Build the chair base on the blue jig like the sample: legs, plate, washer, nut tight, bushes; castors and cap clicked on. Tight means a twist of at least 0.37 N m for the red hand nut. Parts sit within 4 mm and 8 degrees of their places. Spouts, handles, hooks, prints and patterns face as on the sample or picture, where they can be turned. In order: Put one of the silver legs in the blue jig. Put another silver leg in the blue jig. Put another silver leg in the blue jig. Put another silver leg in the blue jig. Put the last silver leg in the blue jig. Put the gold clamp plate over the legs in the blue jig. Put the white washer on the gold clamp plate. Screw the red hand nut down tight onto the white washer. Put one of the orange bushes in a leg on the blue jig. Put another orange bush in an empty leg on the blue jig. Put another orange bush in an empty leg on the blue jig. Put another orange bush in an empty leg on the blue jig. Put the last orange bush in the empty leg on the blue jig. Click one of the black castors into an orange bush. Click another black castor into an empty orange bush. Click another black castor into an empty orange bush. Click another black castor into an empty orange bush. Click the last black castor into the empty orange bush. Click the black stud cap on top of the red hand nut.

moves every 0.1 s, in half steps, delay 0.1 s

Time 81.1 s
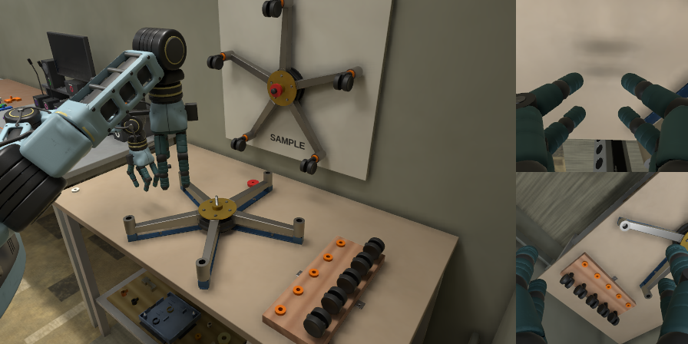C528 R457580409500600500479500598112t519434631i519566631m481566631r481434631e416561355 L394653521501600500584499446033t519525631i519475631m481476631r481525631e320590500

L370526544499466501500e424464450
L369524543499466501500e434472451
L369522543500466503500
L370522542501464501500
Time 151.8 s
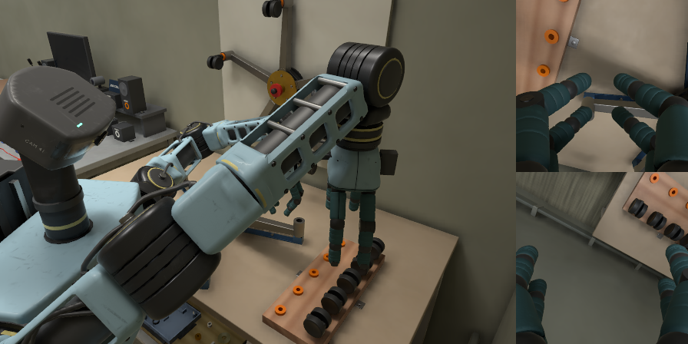C528 R529579359500600500513500599112t519434631i519566631m481566631r481434631e473561321 L512629448500600500403500525019t519518631i519483631m481482631r481518631e453600488

hold
hold
hold
hold
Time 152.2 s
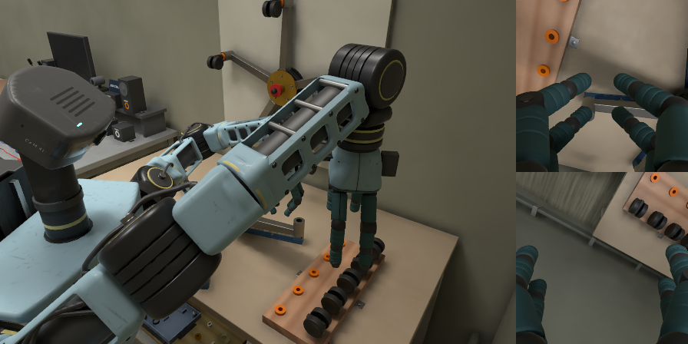C528 R530580358500600500513500599112t519434631i519566631m481566631r481434631e473561321 L513629447500600500403500526019t519518631i519483631m481482631r481518631e453600488

hold
hold
hold
L498506482500498500500
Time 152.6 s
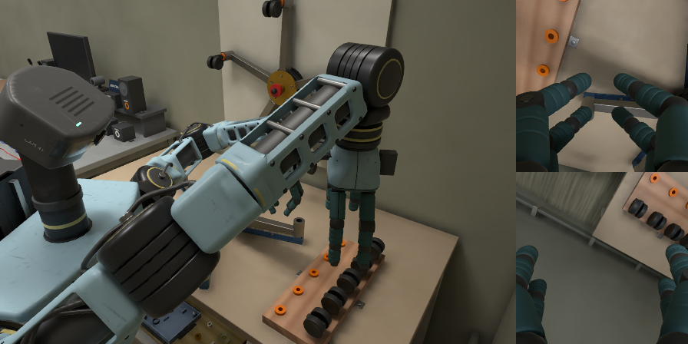C528 R530580358500600500513500599112t519434631i519566631m481566631r481434631e473561321 L512629448500600500403500526019t519518631i519483631m481482631r481518631e453600488

L497518465501494499500
L496538439503486500500
L495556420504480501500
L495570404504474501500
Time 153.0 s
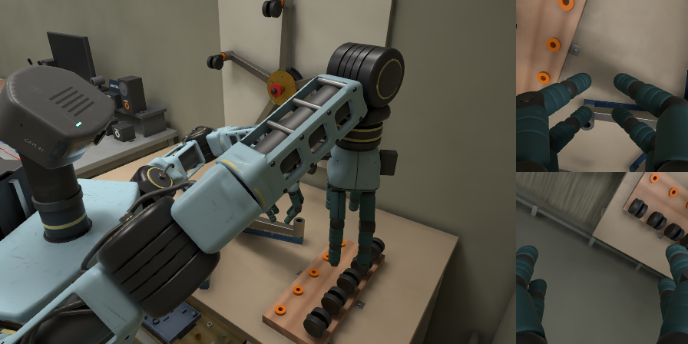C528 R530580358500600500513500599112t519434631i519566631m481566631r481434631e473561321 L512635439499600501402499519019t519518631i519483631m481482631r481518631e459605486

L494578397504472498500e566558466
L492580393504468498500e566544463
Re500502503 L488582394504466498500e565538459
L488578397504468498500e564532453
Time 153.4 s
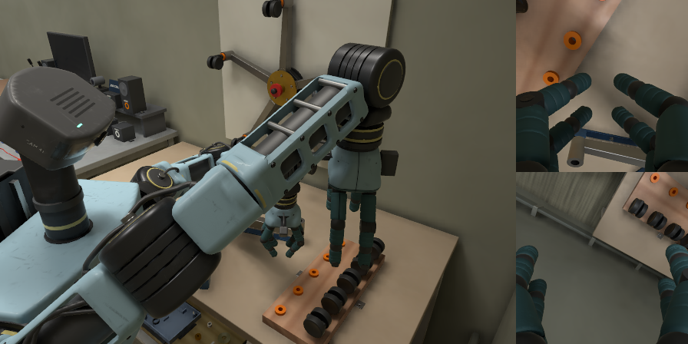C528 R530580358500600500513500599112t519434631i519566631m481566631r481434631e473561322 L511648422499600505400499501019t519518631i519483631m481482631r481518631e470614480

L488574403504470498500e561536447
L491560421504478498500e549526458
L490546442501484499500e534514469
L494526468e519502482
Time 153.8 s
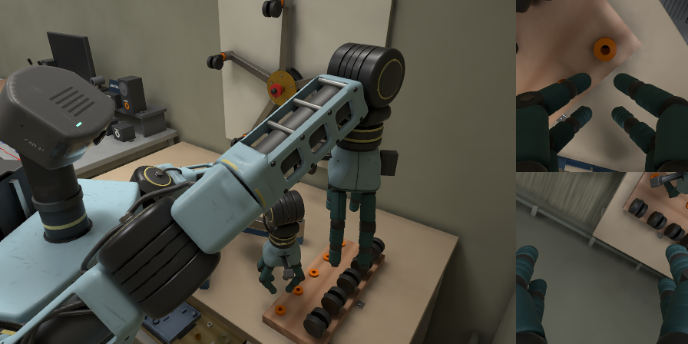C528 R530580358500600500513500599112t519434631i519566631m481566631r481434631e473561321 L509660408498600507401499486019t519518631i519483631m481482631r481518631e480619472

L496510486499496499500
hold
hold
hold
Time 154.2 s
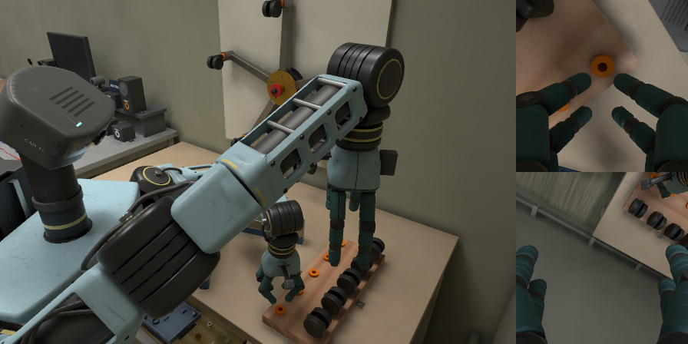C528 R530580358500600500513500599112t519434631i519566631m481566631r481434631e473561321 L509661406499600507401500484019t519518631i519483631m481482631r481518631e480619471

hold
hold
hold
L497500500
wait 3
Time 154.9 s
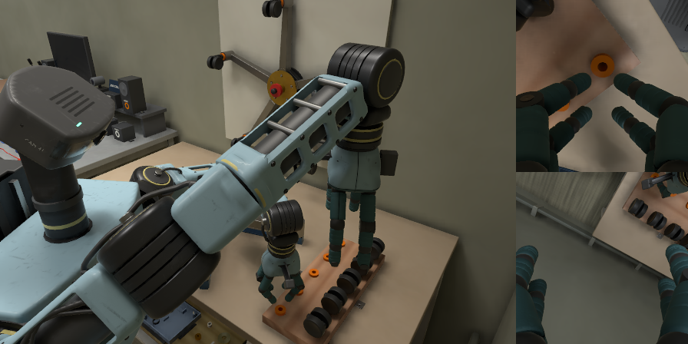C528 R530580358500600500513500599112t519434631i519566631m481566631r481434631e473561321 L509661406499600507401500485019t519518631i519483631m481482631r481518631e480619472

L499512499
L497526497
L497536497
L497534497
L499524499501500499500
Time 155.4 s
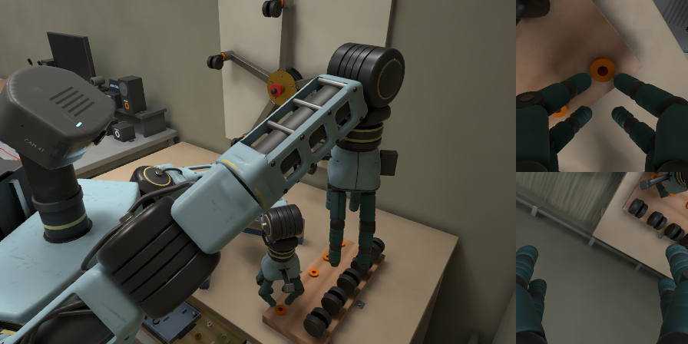C528 R530580358500600500513500599112t519434631i519566631m481566631r481434631e473561321 L509666406499600507401500485019t519518631i519483631m481482631r481518631e479620472

hold
hold
Lm500505500r500496500
hold
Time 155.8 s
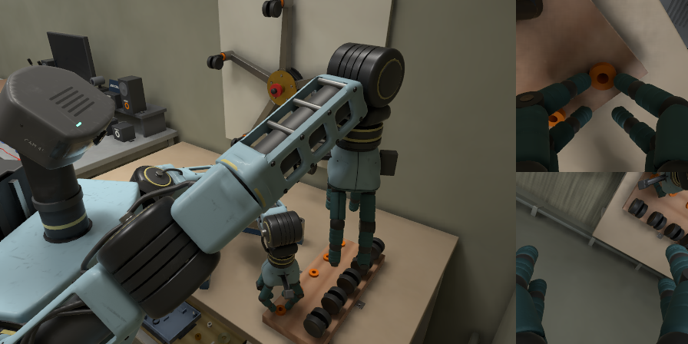C528 R530580358500600500513500599112t519434631i519566631m481566631r481434631e473561321 L509668406499600507401500484019t518518631i519483631m481483631r481517631e479621472

Lr500495500
Lm500505500r500495500
Lm500505500r500496500
Lm500505500r500495500
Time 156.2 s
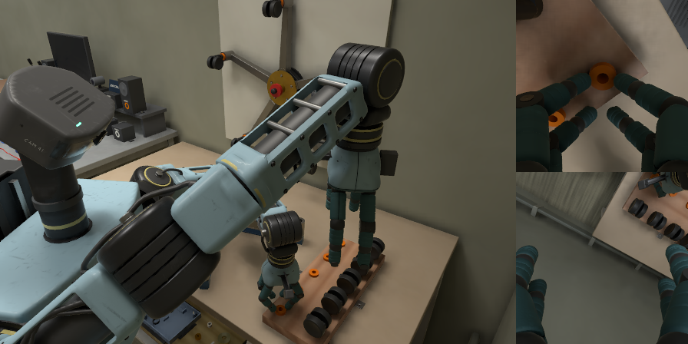C528 R530580358500600500513500599112t519434631i519566631m481566631r481434631e473561321 L509668406499600507401500485019t518518631i519483631m481489631r481511631e479621472

Lm500505500r500495500
Lm500505500r500495500
Lr500495500
Lt500495498i500509497m500507496r500493496
Lm500507496r500493496
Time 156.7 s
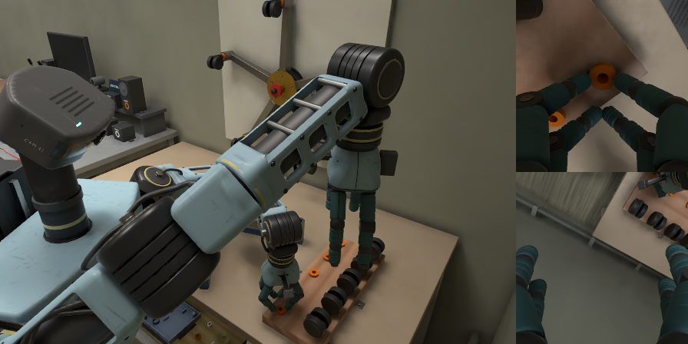C528 R530580358500600500513500599112t519434631i519566631m481566631r481434631e473561321 L509668406499600507401500484019t519518631i519483631m481493632r481507631e479621472

Lt500495499m500508496r500493496
Lt500496499i500506498r500492496
Lt500497500i500505499m500509496r500491496
Lt500496499i500507498m500511495r500490495
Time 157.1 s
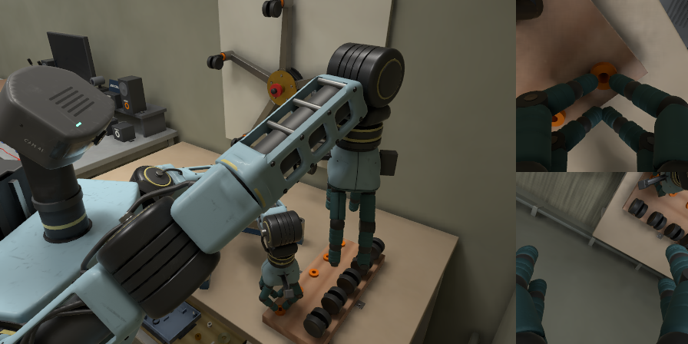C528 R530580358500600500513500599112t519434631i519566631m481566631r481434631e473561321 L509668406499600507401500485009t519513630i519489629m481495630r481506630e479621472

Lt500495498i500508497m500512494r500489494
Lt500494498i500509496m500513494r500487494
L499500499i500510496m500514493
L499496499t500493497i500512495m500515492r500485493
L499494499t500492496i500513494m500516491r500484491
L497490497t500491497i500514494m500517491r500483491
L496478499t500490496i500515493m500518490r500482490
L496462499i500517492m500519489r500481489
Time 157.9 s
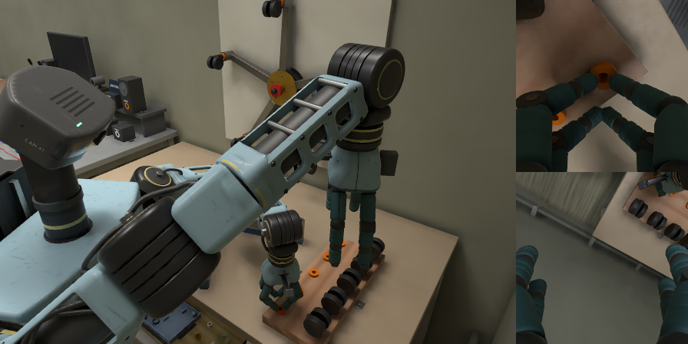C528 R530580358500600500513500599112t519434631i519566631m481566631r481434631e473561321 L509667406499600507401500484008t519513629i519489630m481495630r481506630e480620472

L495450509500496500500t500489495i500518491m500520488r500480488
L491444527500488500500t500488495i500519490m500522487r500479487
L483442557500478500500t500487494i500520489m500523486r500478486
L474444588499468499500t500486494i500521489m500524485r500477486
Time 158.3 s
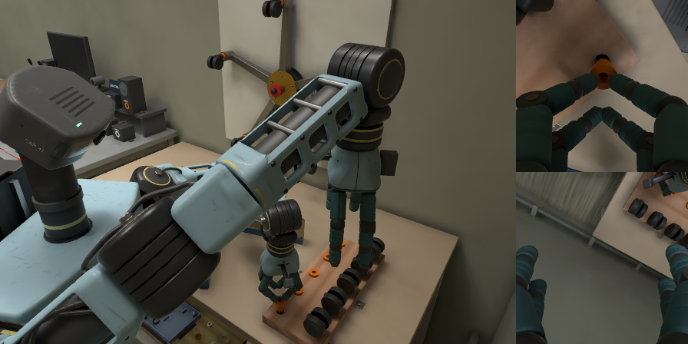C528 R530580358500600500513500599112t519434631i519566631m481566631r481434631e473561321 L509659409499600507402500481008t519513629i519489630m481495630r481505630e477616475

L466448609499460499500t500486493i500522488m500525484r500476485
L461452621499456499500t500485493i500523487r500475484
L458456627500452500500t500484492i500524486m500526482r500474483
L455460630500452500500i500526485m500527481r500473482
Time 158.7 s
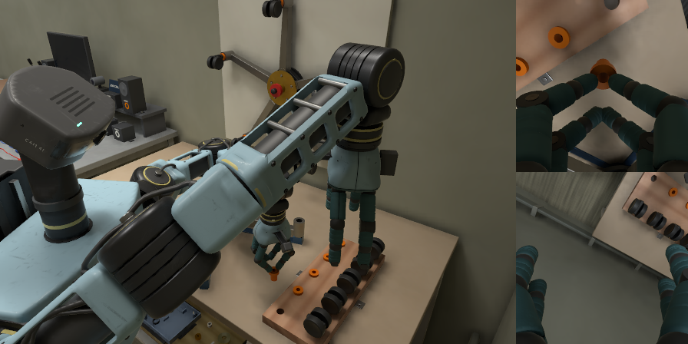C528 R530580358500600500513500599112t519434631i519566631m481566631r481434631e473561321 L503650427499600505409501459008t519513629i519489630m481495630r481505630e457604487

L454466631500452500500t500483491i500527484m500528480r500472481
L451468631500452500500t500482491i500528483m500529480r500471480e350424499
L450470630500452500500t500481490i500529482m500530478r500470479e360440484
L448472629499452501500e374456475
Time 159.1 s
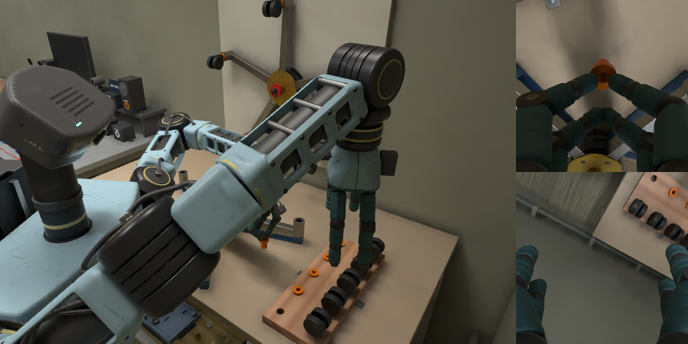C528 R530580358500600500513500599112t519434631i519566631m481566631r481434631e473561321 L496644450498600504424501435008t519513629i519489630m481496630r481505630e430589489

L445476629499452501500e388464469
L442478629501454501500e405472465
L440482629501454501500e419478464
L437484626501454501500e433484466
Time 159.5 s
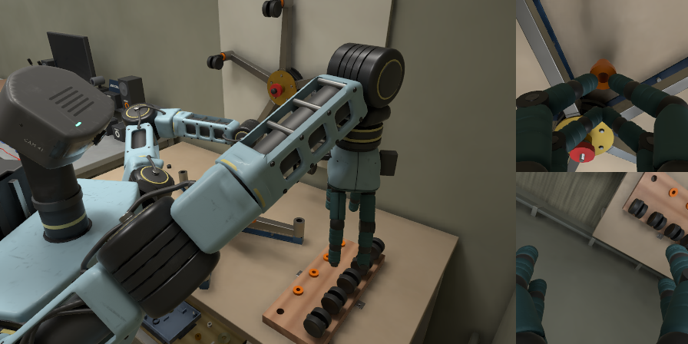C528 R530580358500600500513500599112t519434631i519566631m481566631r481434631e473561321 L487641472497600502445500416008t519513629i519489630m481496630r481505630e412584483

L435486625501454501500e446488470
L432488625501452501500e456490474
L428492624501452501500e468492479
L424494623502454504500e477494484
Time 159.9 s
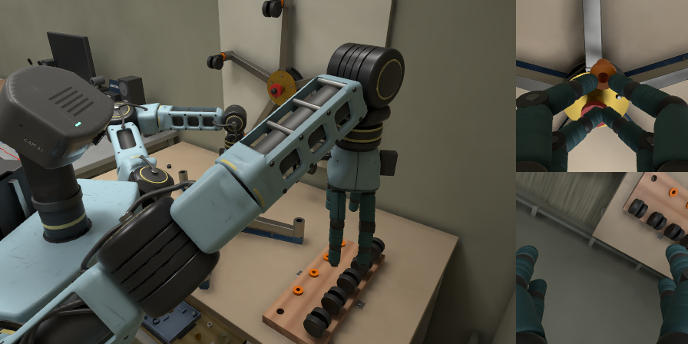C528 R530580358500600500513500599112t519434631i519566631m481566631r481434631e473561321 L476638494496600500470499405008t519513629i519489630m481496630r481505630e403582478

L421498620502454504500
L418500617502454504500
L415504615503454503500
L410506611503454503500
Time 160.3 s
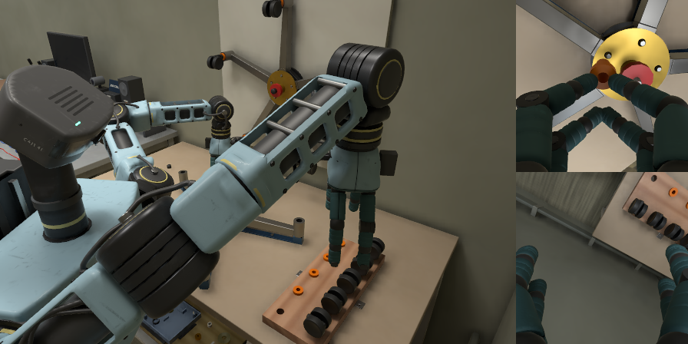C528 R530580358500600500513500599112t519434631i519566631m481566631r481434631e473561321 L463638514495600498497498400008t519513629i519489630m481496630r481505630e400582476

L406510606503456503500
L402514602502456504500
L396518597502456504500e511516512
L393520592503456506500e513520515
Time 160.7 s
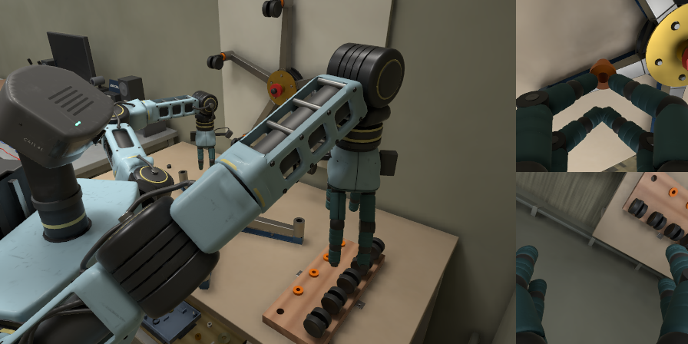C528 R530580358500600500513500599112t519434631i519566631m481566631r481434631e473561321 L448640533495600497524498403008t519513629i519489630m481496630r481505630e400583477

L389524583503458506500
L390526573503460506500
L402526557502466504500
L421522539502474504500
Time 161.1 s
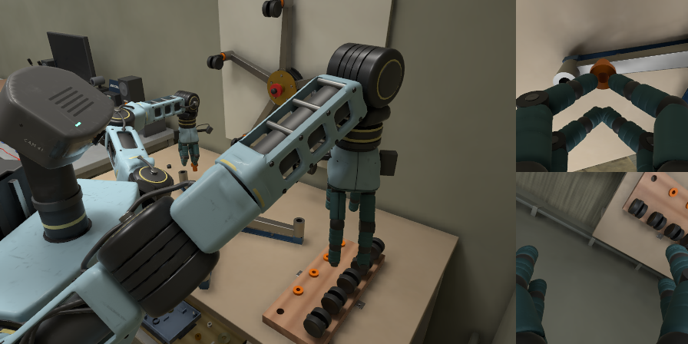C528 R530580358500600500513500599112t519434631i519566631m481566631r481434631e473561321 L429644547494600496547499412008t519513629i519489630m481496630r481505630e403586479

L447516522502482504500
hold
hold
hold
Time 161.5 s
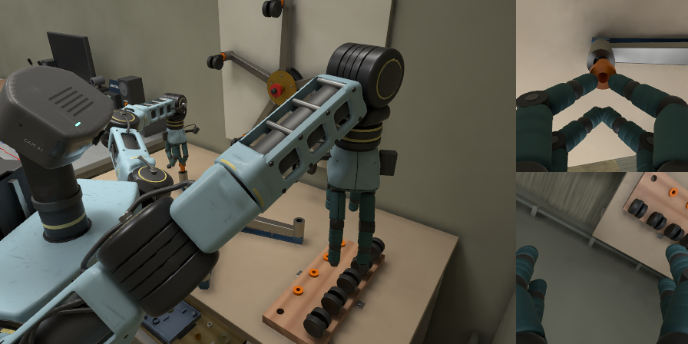C528 R530580358500600500513500599112t519434631i519566631m481566631r481434631e473561321 L421647551493600495556500417008t519513629i519489630m481496630r481505630e403588480

L499500499
hold
L499500499
L499504499
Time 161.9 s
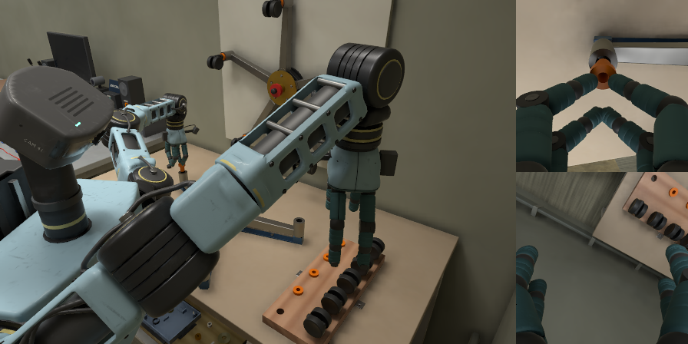C528 R530580358500600500513500599112t519434631i519566631m481566631r481434631e473561321 L421647552493600496556500417008t519513629i519489630m481496630r481505630e404588480

L500508497501500501500
hold
hold
hold
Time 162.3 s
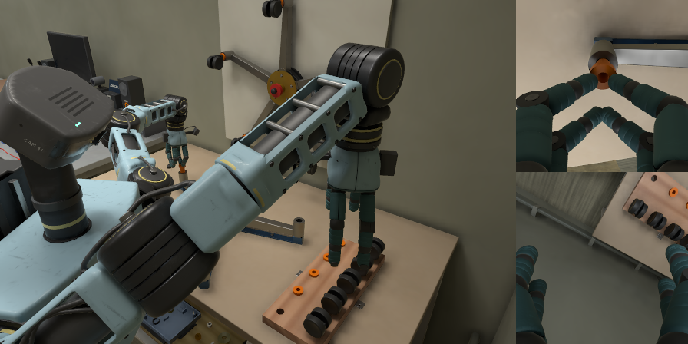C528 R530580358500600500513500599112t519434631i519566631m481566631r481434631e473561321 L421648552492600496556501417008t519513629i519489630m481496630r481505630e403588480

hold
L497500497501500499500
L497502497
L497504497
L499506499
L499506499
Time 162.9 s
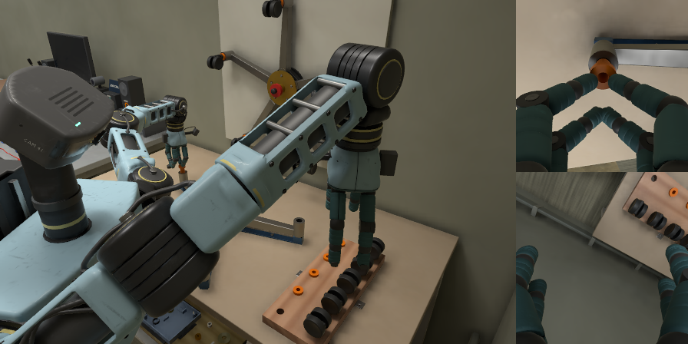C528 R530580358500600500513500599112t519434631i519566631m481566631r481434631e473561321 L421649551493600497556501417008t519513629i519489630m481496630r481505630e403588480

hold
hold
hold
L499510499
L499518499
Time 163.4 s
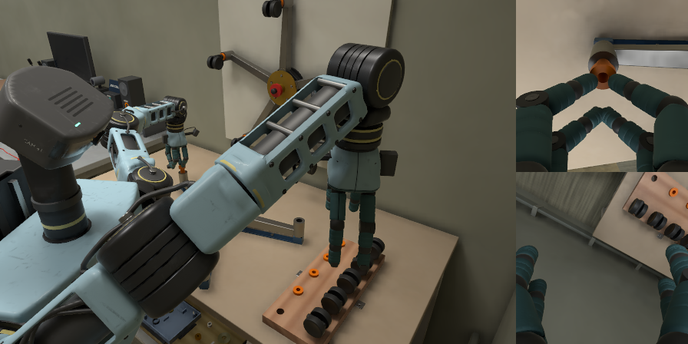C528 R530580358500600500513500599112t519434631i519566631m481566631r481434631e473561321 L421649551493600497556501417008t519513629i519489630m481496630r481505630e403588480

L499526499
L499532499
L499534499499502499500
L497534500
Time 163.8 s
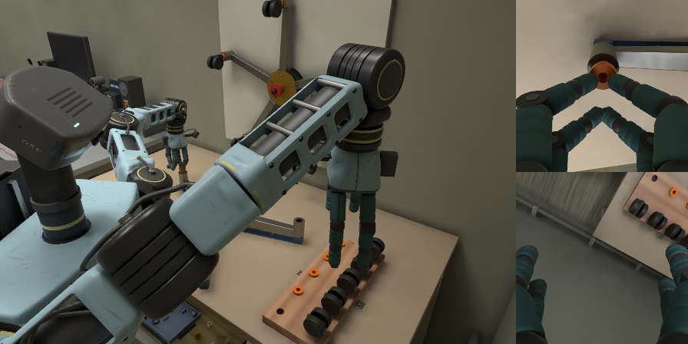C528 R530580357500600500513500599112t519434631i519566631m481566631r481434631e473561321 L421652551493600498556502417008t518513629i519488630m481496630r481505630e403590480

L497530500
L499526499499500501500
hold
hold
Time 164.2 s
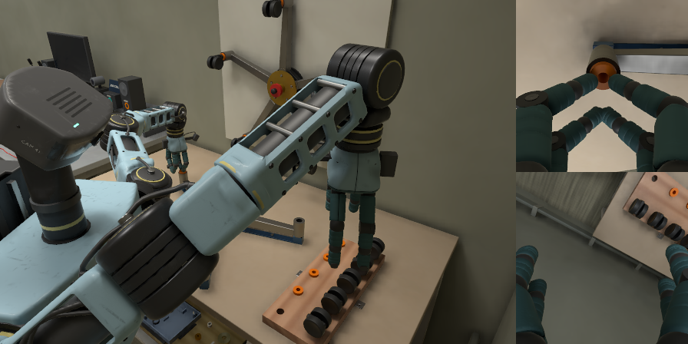C528 R530580357500600500513500599112t519434631i519566631m481566631r481434631e473561322 L421654551494600498556502417008t518513629i519488629m481496630r481505630e402591480

hold
L497514500t500478488i500534477m500535472r500465473
L499506501t500475486i500537473m500537468r500462468
L499504501i500538472m500538467
L499500499
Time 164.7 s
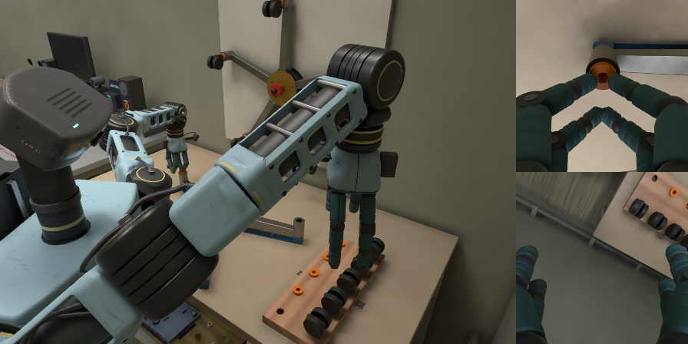C528 R530580358500600500513500599112t519434631i519566631m481566631r481434631e473561322 L421654551494600498556502417008t518513629i519488629m481496630r481505630e402590480

L499500499t500481491i500530482m500529479r500472479
L499498499t500494498i500511495m500507494r500493494
L499494499t500504502i500496502m500489501r500511501
L499490499t500505502i500493502m500487501r500512501
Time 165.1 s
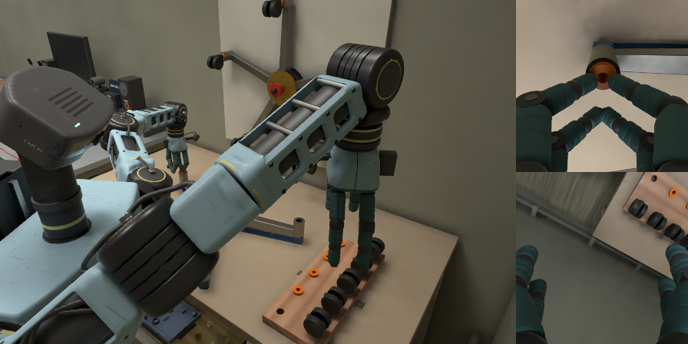C528 R530580358500600500513500599112t519434631i519566631m481566631r481434631e473561321 L421654552494600497556501417009t518513629i519488629m481495629r481506629e403590480

L501482496t500506502i500492502
L510474492500498500500t500503501i500495501r500506501
L537472480500492500500i500499500e501492501
L568476470499486499500t500499500
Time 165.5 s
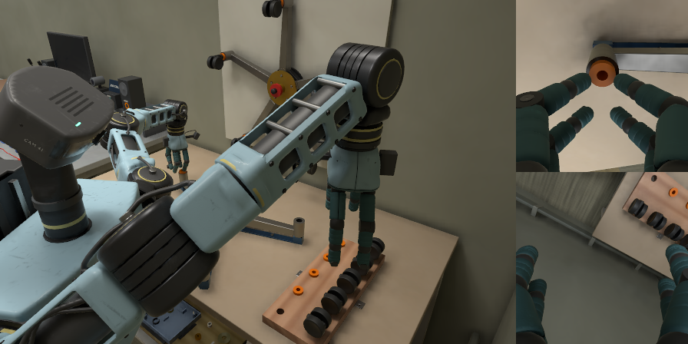C528 R530580358500600500513500599112t519434631i519566631m481566631r481434631e473561321 L422651551493600497556501417020t518519631i519482631m481483631r481517631e403588480

L597482456499480499500
L614486449498476496500
L622488443498472496500
L625490440498470496500
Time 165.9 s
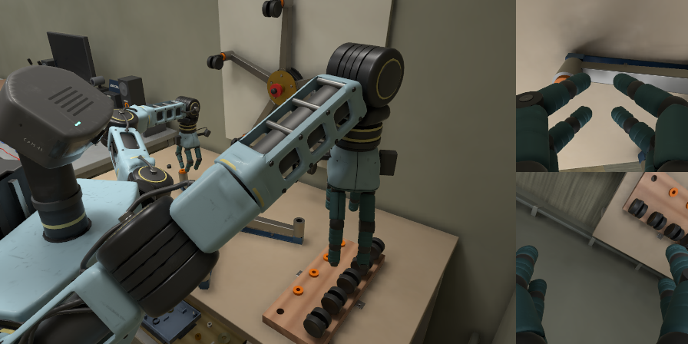C528 R530580358500600500513500599112t519434631i519566631m481566631r481434631e473561321 L438648544495600496566501425019t518518631i519482631m481482631r481518631e404585480

L624492437498468496500
L626494436496466496500e533502517
L624496435496464496500
L623496433496462496500
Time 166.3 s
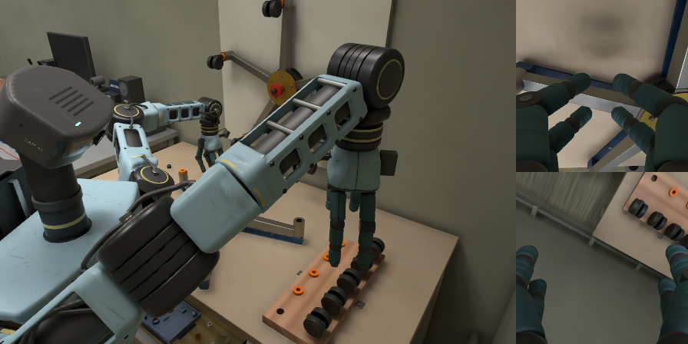C528 R530580358500600500513500599112t519434631i519566631m481566631r481434631e473561321 L460646534497600494579499439019t518518631i519482631m481482631r481518631e409584482

L621496432496462496500
L620496431496460496500
L618498429496458496500
L618500426496458496500
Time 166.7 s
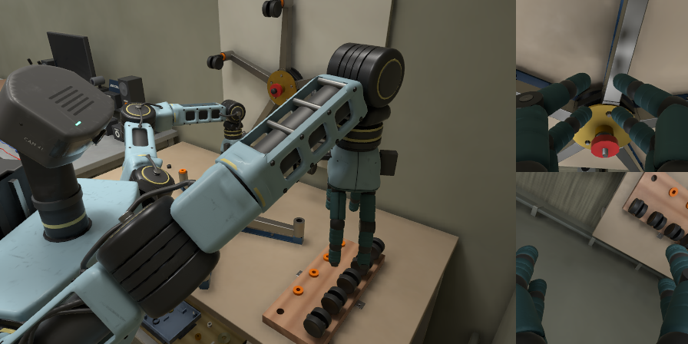C528 R530580358500600500513500599112t519434631i519566631m481566631r481434631e473561321 L481646522500600492591496458019t518518631i519482631m481482631r481518631e418585485

L615502424494456497500e563522520
L614502422494456497500e569530519
L614504419493454496500
L612506418493454496500
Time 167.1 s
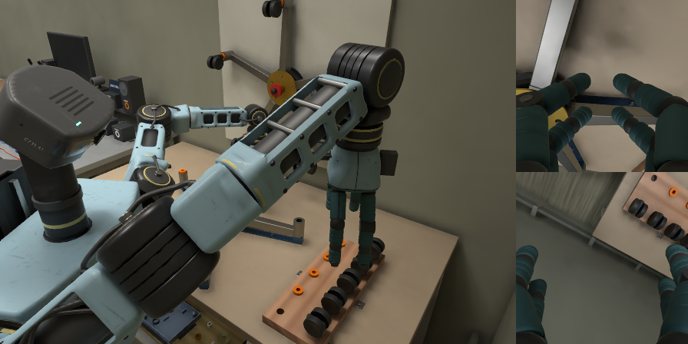C528 R530580358500600500513500599112t519434631i519566631m481566631r481434631e473561321 L502647509503599489598495483019t518518631i519482631m481482631r481518631e429589488

L611508417491454498500
L609510415491454498500
L608514414492454500500
L605518411492454500500
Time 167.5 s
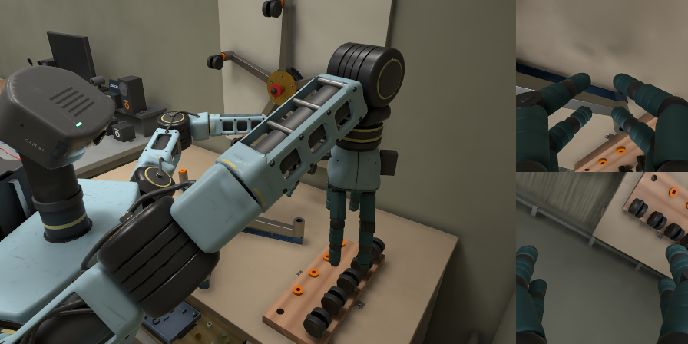C528 R530580358500600500513500599112t519434631i519566631m481566631r481434631e473561321 L521648495508599486599494510019t518518631i519482631m481482631r481518631e443595489

L603520410490454499500
L602522409490454499500
L600524407490456499500
L599528406492458500500
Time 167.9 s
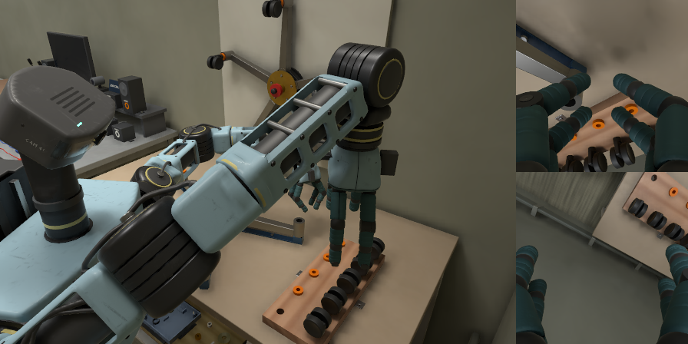C528 R530580358500600500513500599112t519434631i519566631m481566631r481434631e473561321 L539652480511598483593496537019t518518631i519482631m481482631r481518631e459605486

L593532409492460500500
L585534415492464500500e579534455
L566530430493470499500
L547524448496480499500
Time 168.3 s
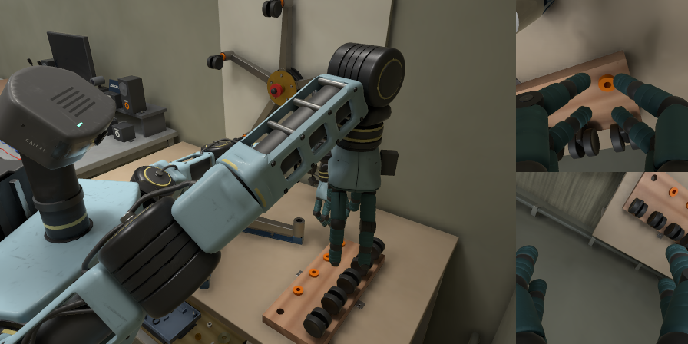C528 R530580358500600500513500599112t519434631i519566631m481566631r481434631e473561321 L555658465514597480582500557019t518518631i519482631m481482631r481518631e472612479

L526514472499488499500
L509506487
hold
hold
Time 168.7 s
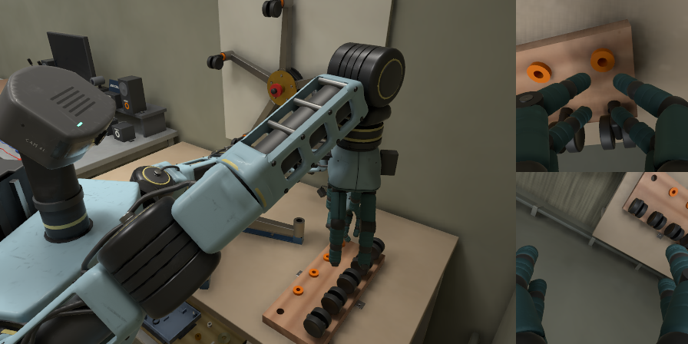C528 R530580358500600500513500599112t519434631i519566631m481566631r481434631e473560321 L560661460515597480578501563019t518518631i519482631m481482631r481518631e475613477

hold
L497514500500500497500
L497528500
L497536500
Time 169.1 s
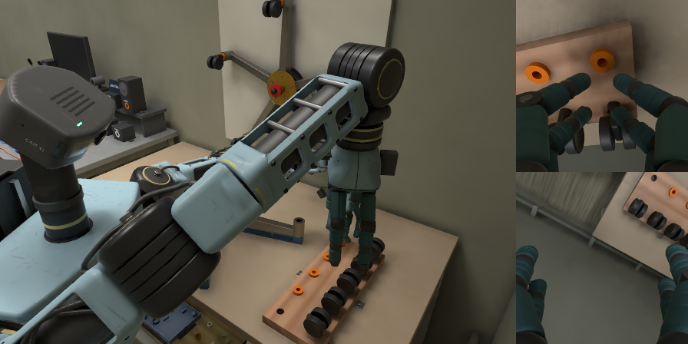C528 R530580358500600500513500599112t519434631i519566631m481566631r481434631e473561321 L560663460516597480578500563019t518518631i519482631m481482631r481518631e475614477

L497534500
L497522497
hold
L497502497
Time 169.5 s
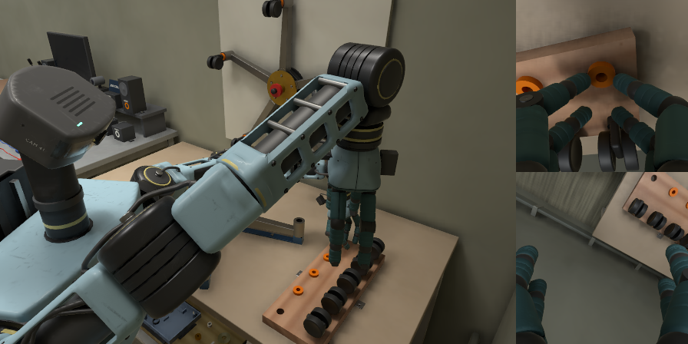C528 R530580358500600500513500599112t519434631i519566631m481566631r481434631e473560321 L560667460516597480578500563019t518518631i519482631m481482631r481518631e474615477

Li500499500m500504500r500496500
hold
Lm500504500r500496500
Lm500504500r500496500
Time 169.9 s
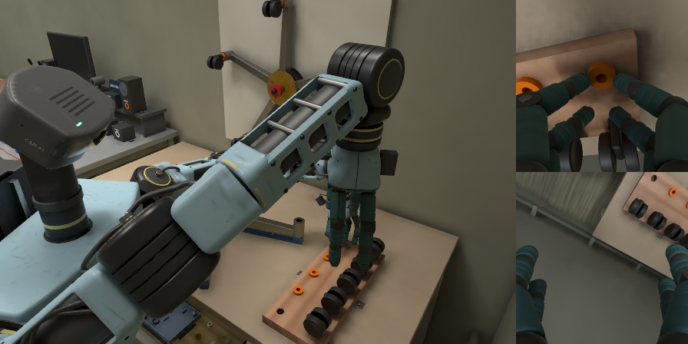C528 R530580358500600500513500599112t519434631i519566631m481566631r481434631e473561321 L560667460516597480578500563019t518518631i519482631m481486631r481514631e474615477

Lm500504500r500496500
Lm500504500r500496500
Lm500504500r500496500
Lm500504500r500496500
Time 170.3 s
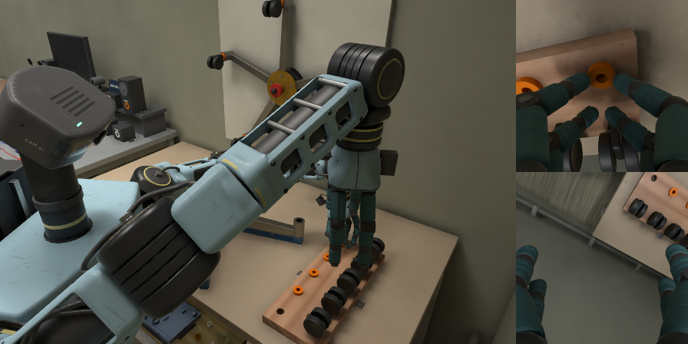C528 R530580358500600500513500599112t519434631i519566631m481566631r481434631e473561321 L560667460516597480578500563020t518518631i519482631m481490631r481510631e474615477

Lm500504500r500496500
Lm500504500r500496500
Lt500494498i500508498m500507497r500493497
hold
Lt500494498m500507496r500493496
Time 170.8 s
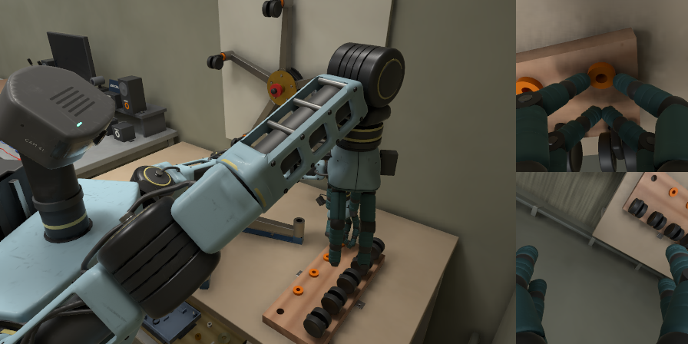C528 R530580358500600500513500599112t519434631i519566631m481566631r481434631e473561321 L560667460516597480578500563016t518516630i519483630m481494631r481506631e474615477

Li500507498
Lt500496499i500507498m500509496r500491496
Lt500496499i500507498m500510496r500490496
Li500508497m500511495r500489495
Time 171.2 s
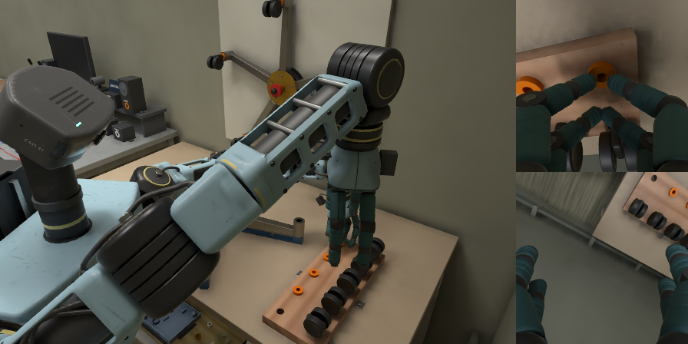C528 R530580358500600500513500599112t519434631i519566631m481566631r481434631e473561321 L560667460516597480578500563009t518512629i519487629m481494630r481505630e474615477

Lt500495498i500509496m500512494r500488494
Lt500494498i500510496m500513493r500487493
L499500499t500493497i500512495m500515492r500485492
L499496499t500492497i500513495m500516492r500484492
L499494499i500514494m500517491r500483491
L499490499t500491496i500515493m500518490r500482490
L499478499
L497462497t500493497i500512495m500514492r500486492
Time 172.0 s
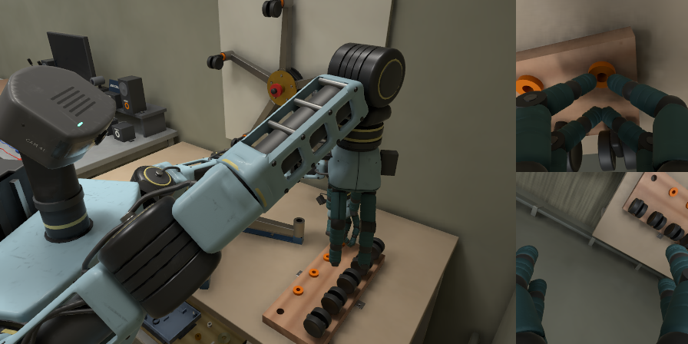C528 R530580358500600500513500599112t519434631i519566631m481566631r481434631e473561321 L560666460516597480578500563008t518512629i519487630m481495630r481505630e475615477

L493450505500498500500
L487444515500494500500
L473446535501484501500
L456450560502472504500
